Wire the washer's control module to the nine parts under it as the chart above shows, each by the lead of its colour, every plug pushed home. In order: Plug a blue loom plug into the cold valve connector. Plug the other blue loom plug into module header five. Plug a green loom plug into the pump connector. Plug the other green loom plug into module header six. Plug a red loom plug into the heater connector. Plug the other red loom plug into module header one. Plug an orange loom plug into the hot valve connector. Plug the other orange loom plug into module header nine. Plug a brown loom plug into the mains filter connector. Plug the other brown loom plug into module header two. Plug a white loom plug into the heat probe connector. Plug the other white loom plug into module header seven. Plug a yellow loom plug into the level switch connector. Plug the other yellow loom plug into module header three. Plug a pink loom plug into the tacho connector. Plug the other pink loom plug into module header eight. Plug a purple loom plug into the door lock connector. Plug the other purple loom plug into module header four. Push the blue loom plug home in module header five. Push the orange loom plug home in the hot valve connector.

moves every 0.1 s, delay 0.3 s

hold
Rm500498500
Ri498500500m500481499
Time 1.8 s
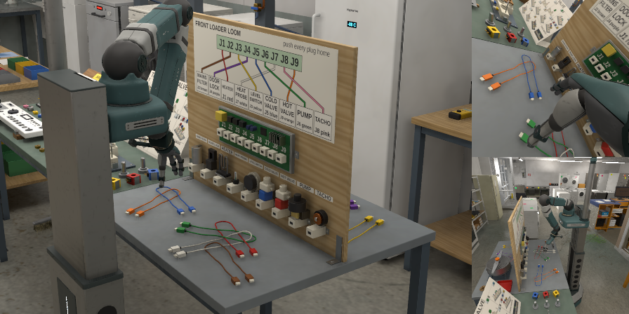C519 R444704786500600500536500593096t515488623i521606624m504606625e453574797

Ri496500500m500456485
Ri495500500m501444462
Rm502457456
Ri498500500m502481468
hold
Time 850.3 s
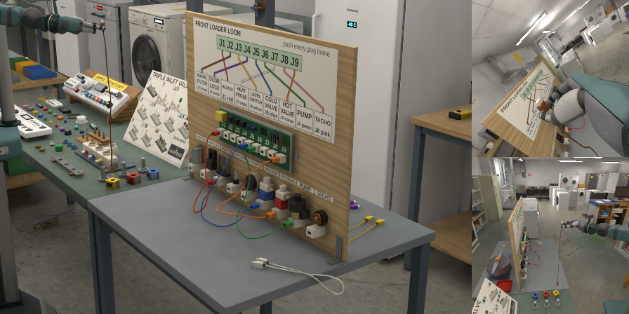C519 R383595859588520543544503410006t516531624i516560626m507545563e237587880

R505500502499499501500
R510500503
R514501505498498501500
R517501507497498502500
R520501508497497502500
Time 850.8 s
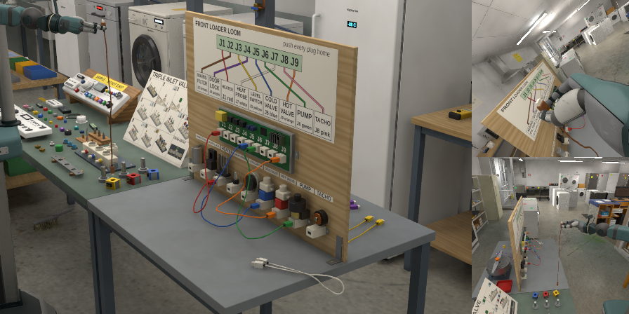C519 R384595860588520544544503410006t516531624i516560626m507545563e238587880

R520501508497497502500
R520501508497497502500t501509497i501492497
R520500509497497502500
R520502510498497503500
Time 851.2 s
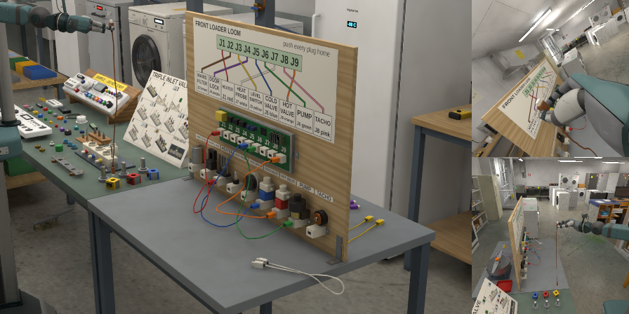C519 R391595862586524546547501412006t516531624i516560626m507545563e245587878

R521507510497497502500
R520514509497497502500
R520523510497497502500
R519530510497497502500
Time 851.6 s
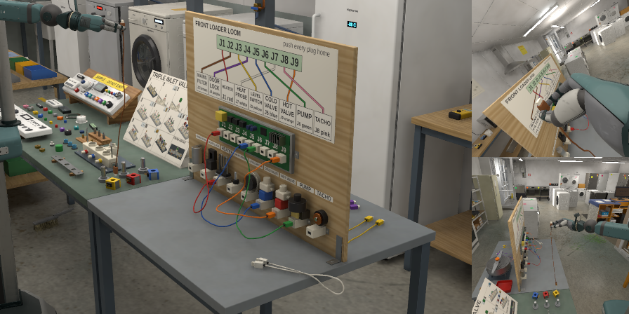C519 R400596866582530548551499414006t516532624i516560625m507545563e254587877

R517533509498497502500
R514531508498498501500
R510525506
R506517503499499501500
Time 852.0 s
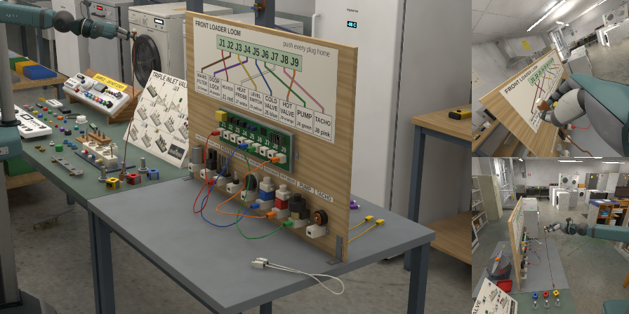C519 R408604870579534550554497416006t516532624i516560625m507545563e263588876

R502509502
hold
hold
hold
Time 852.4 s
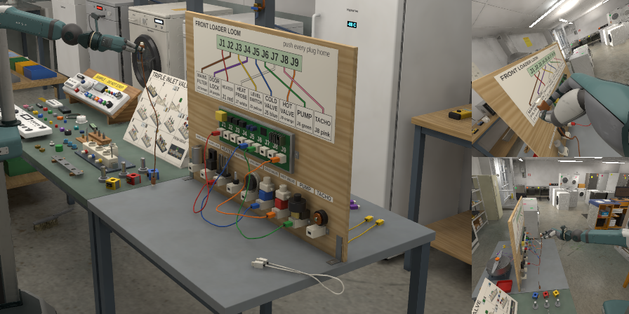C519 R414617873577537551557496418006t516532624i516560625m507545563e269590876

hold
hold
hold
hold
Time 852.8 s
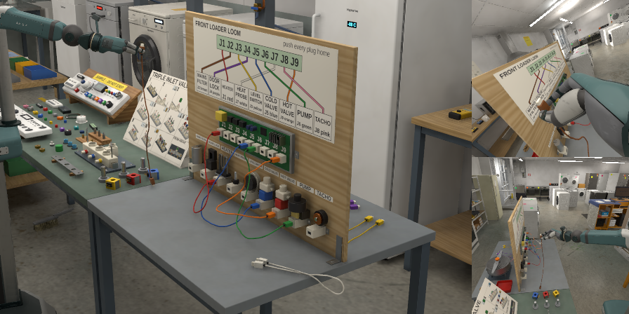C519 R414618873577538552557496418006t516532624i516560625m507545563e269590876

hold
hold
R495501487500502500500
R489503472500505500500
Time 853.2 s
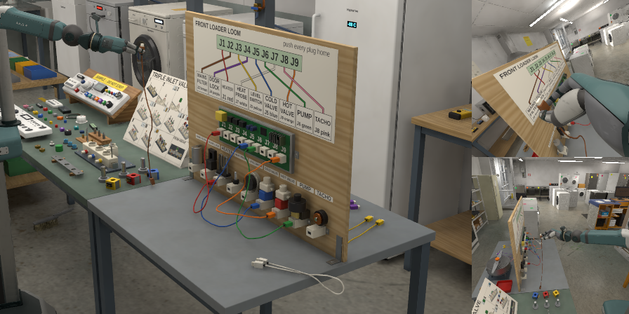C519 R414618873577538552557496418006t516532624i516560625m507545563e269590876

R484507457500508500500
R481513448500510500500
R481523447500510500500t500509498i501491498
R482532449500510500500t500511497i502489497
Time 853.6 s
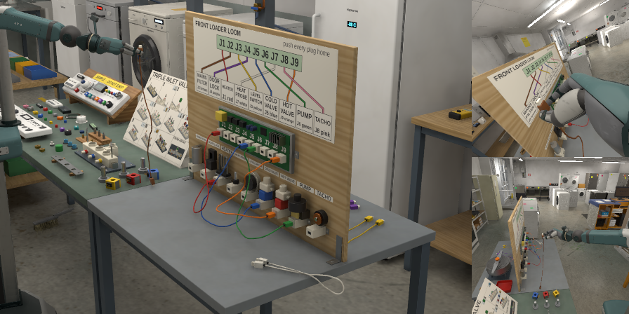C519 R412618867579538549554496416006t516532624i516560625m507545563e267589876

R485540453500509500500t500513496i502487496
R486546457500508500500t501515496i503485495
R488551462500507500500t502516495i503483494
R490554469500506500500t502518494i503481493
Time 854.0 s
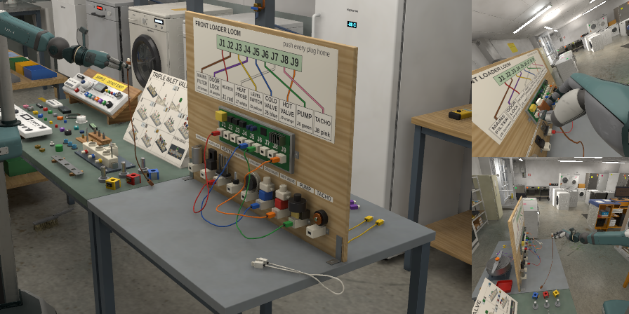C519 R405625848584537539543496410006t516532624i515560626m507545563e264589873

R494558479500504500500
R498562487
R502563495499500501500
R505563501498499503500
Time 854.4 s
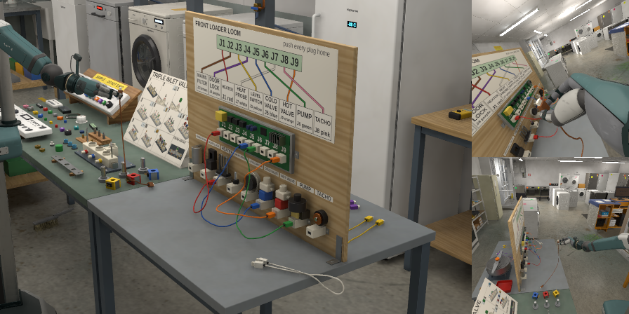C519 R399649830588537528532496405005t515533624i517560626m507545563e270591869

R508560506495496507500
R512557510492494512500
R516552514488490518500t502515495i502484494
R519546515486488521500t502513496i502486495
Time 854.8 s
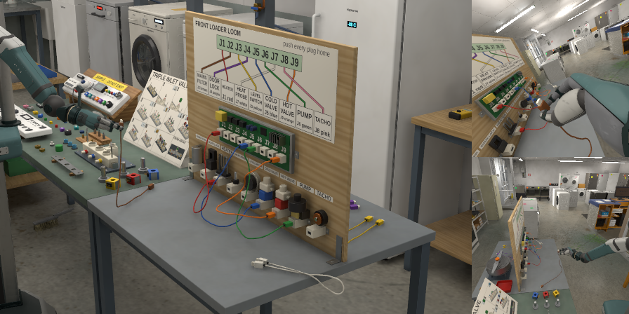C519 R399676827588539527531495405005t515533624i516560626m507545563e285598862

R520541516485486521500t502515495i502484494
R520539516485484521500t502517494i503482493
R519538516486483520500t502518494
R519537517487483520500
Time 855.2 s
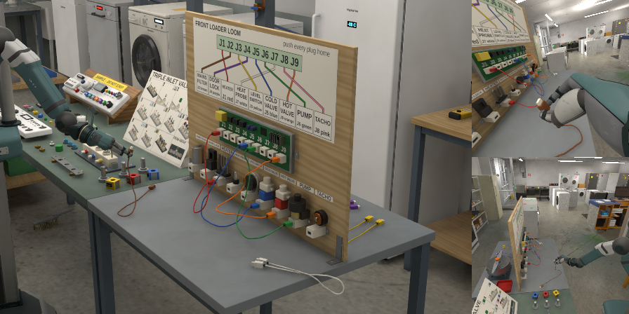C519 R404698831575560529543490410005t515533624i515560626m507545563e298607860

R520537516487482519500
R519536516488481517500
R515530513491484514500
R511522510494488510500
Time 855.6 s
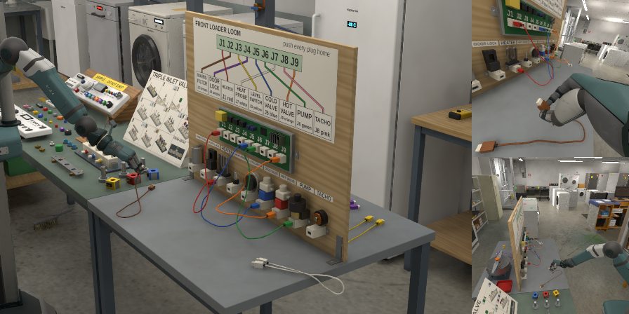C519 R412717838545585528566490426005t516533624i516560626m507545563e308616860

R505511505497494505500
Rt501512496i502487496
R500499500t500508498i501492498
hold
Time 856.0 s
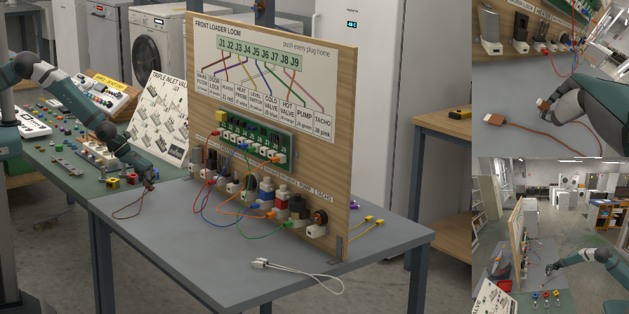C519 R419732844514597521585499448005t516533624i516560626m507545563e317628861

Rt501508498
R500500500t501507498
R502509503500499500500t501505498i501493498m500500501
R504520507t501504499i501494498m500500502
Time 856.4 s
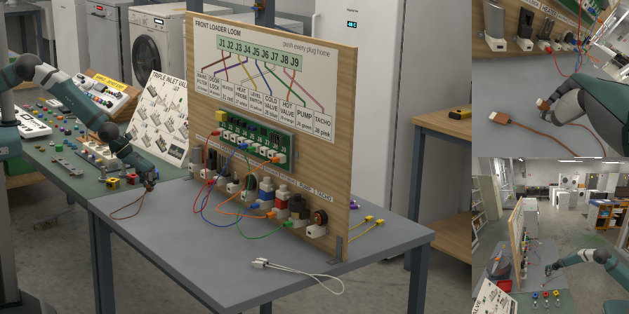C519 R419733845512597521586500449005t515533624i515561626m507545563e318629861

R504523508504504497500t501503499i501495498m500499503
R503519507509511493500t500504499i501495499m500499503
R500512506512515490500m500499503
R499507504514517489500
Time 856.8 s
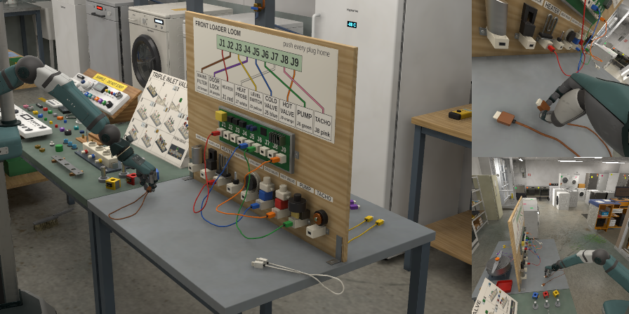C519 R420736846512597521586500449006t515532624i515561626m507545563e320632862

R498504501515517487500
R496503499515516485500
R496503499514515484500
R496504499514513483500
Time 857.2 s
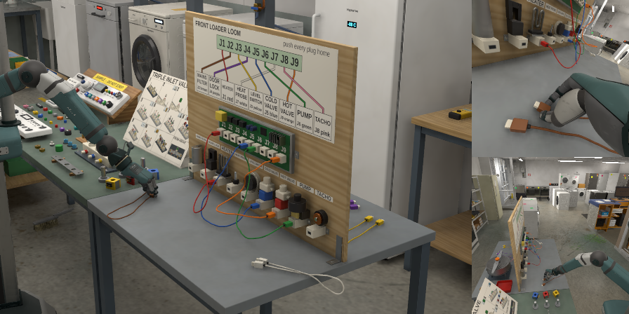C519 R422743849530590532574499433006t515531624i516560626m507544567e321635862

R496504499514512481500
R496504499513510480500
R497505500512508480500
R498504500511506481500
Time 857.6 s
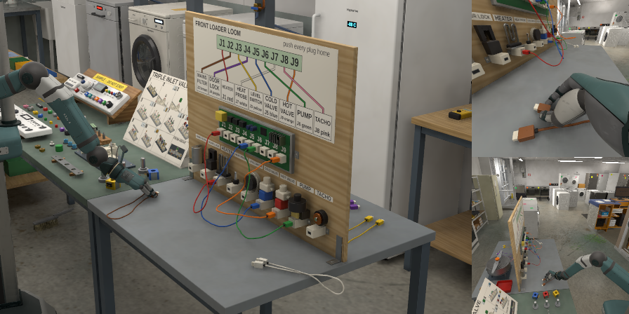C519 R421744849558571540557499418006t515531624i516560626m507544567e322637862

R498503500507504488500
R499501500503501495500
hold
hold
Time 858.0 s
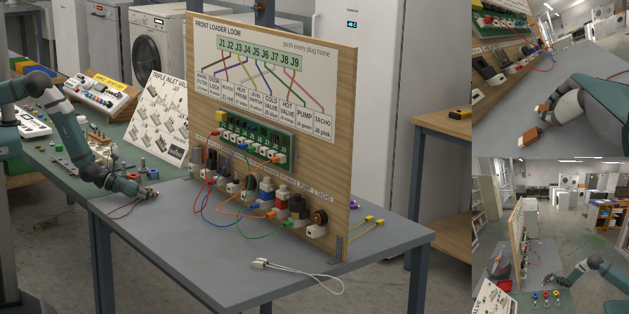C519 R421744849580544542546500411006t515531624i516560626m507544567e325645861

hold
hold
R499495499500500500500t502506499m500500501
R497488498t502508498i501492497m500500499
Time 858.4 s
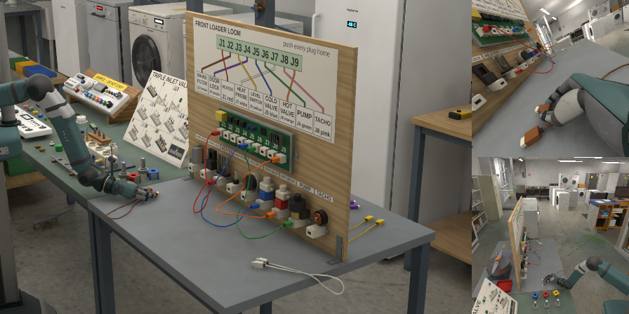C519 R421744849582539542545500411006t515531624i516560626m507544567e326647861

R494477496500501499500t502509498i501491497m500501498
R490469494501502499500i501490497m500500497
R484461490503503496500t501509498m500500497
R478457486505505493500t501510497m500501497
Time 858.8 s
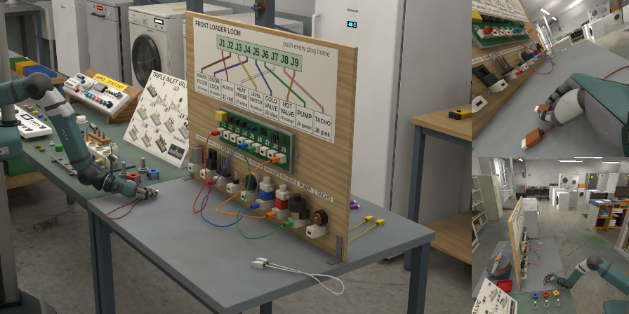C519 R420742849582539541545500411005t516532624i516560626m507544568e325645861

R475456484507506491500
R475458485507505491500t501512496i502488496
R480466488505504492500t501514496i502486496
R486476491504503494500t501515495i503484494
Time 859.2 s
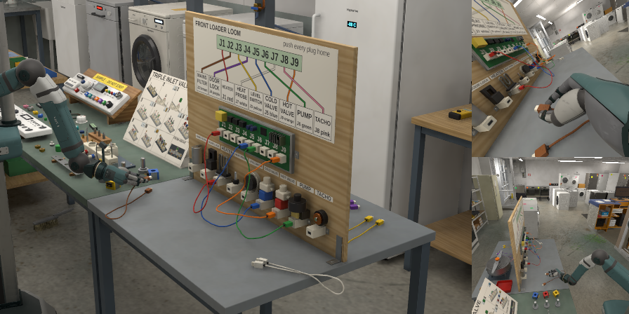C519 R415728845585534539542501409005t516531624i516560626m507544564e319632859

R493488495t501517495i503483494
Rt500512497i502488496
Rt500509498i501491498
R500500500
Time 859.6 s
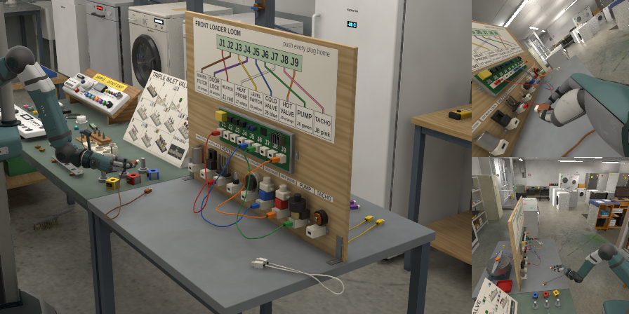C519 R405711840591520535535504406005t516532624i515560626m507545563e312621858

B499500501
Ri502490497 B491500510
B479500525
R499499504 B472499534
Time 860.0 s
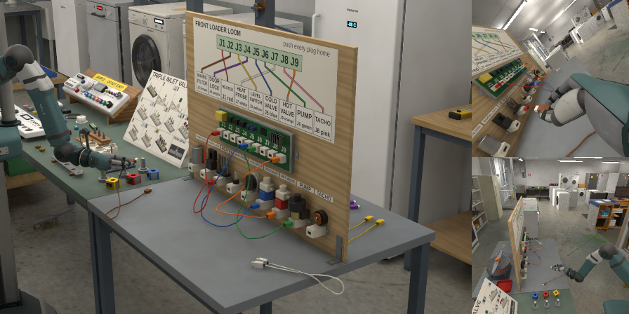C519 R404709839592519535534504406006t516532624i515560626m507545563e311621858

R499498503 B474499530
B486500514
R500501495 B498500509
B503500525
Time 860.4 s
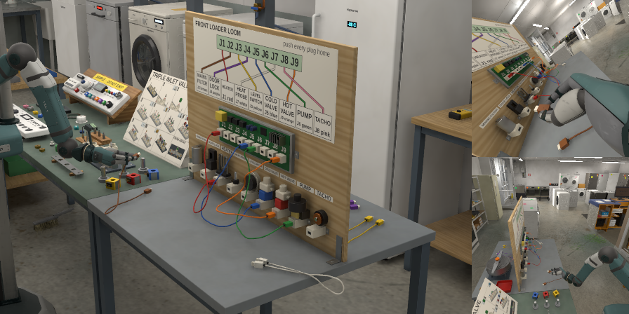C519 R405709858589519541541504409006t516532624i516560626m507545563e311621870

R501500502 B503500546
B502500557
B502500558
B502500549
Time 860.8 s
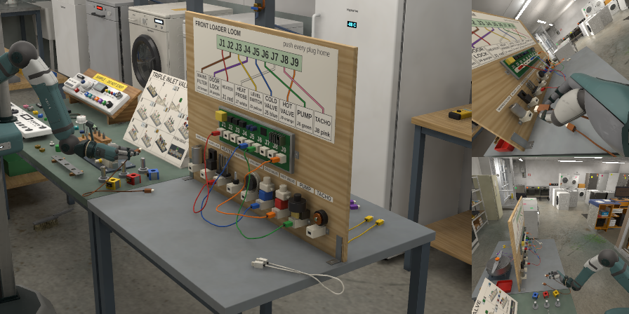C519 R405710868587519545545505411006t516532625i516560626m507545563e311621877

B501500532
B500500513
R499500498
hold
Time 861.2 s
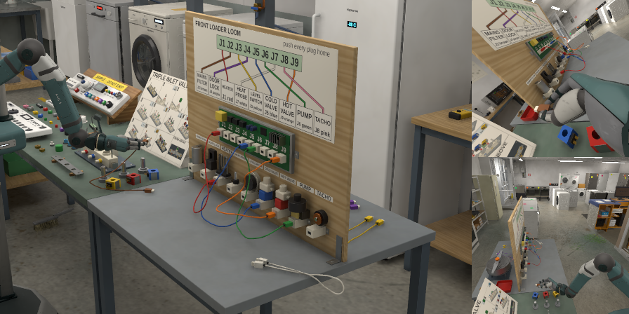C519 R409709893579519558558504419006t516532625i516560626m507545563e314621888

R500500500
hold
hold
hold
